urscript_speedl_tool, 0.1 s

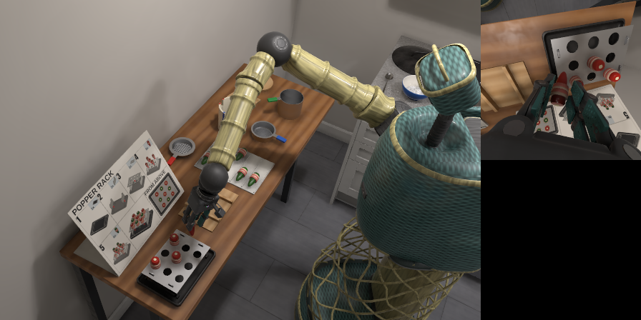R -73 1305 907, -28 96 -2, -80 -24 -56, 32. Base. Camera 1464, 5 74 67, 100 -6 0

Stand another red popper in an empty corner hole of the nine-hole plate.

speedl(in_tool([0.160, 0.182, -0.006, 0.08, -0.33, -0.54]), a=5)
rq_move(187)
set_base([0.000, 0.000, 0.00])
